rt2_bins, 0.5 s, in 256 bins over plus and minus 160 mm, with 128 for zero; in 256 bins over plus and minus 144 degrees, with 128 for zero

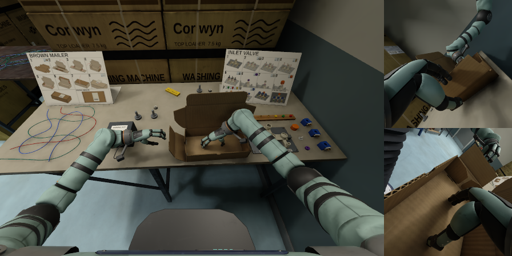R 456 -104 893, 1 2 -100, -9 100 2, 81, tips 14 -6 102, 18 89 104, 3 90 105. L 434 142 969, 18 -65 -74, -18 72 -67, 39, tips 13 -13 104, 18 -65 105, 3 -66 105. Base. Head 0 49. Camera 82 0 1482, 64 0 -77, 0 -100 0

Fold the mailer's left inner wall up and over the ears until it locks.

0 128 128 128 128 128 128 0 128 128 128 128 128 128 129 127 129 128 128 120 128 128 128 129 128 128 128 128 128 128 128 128 128 128 128 128 128 128
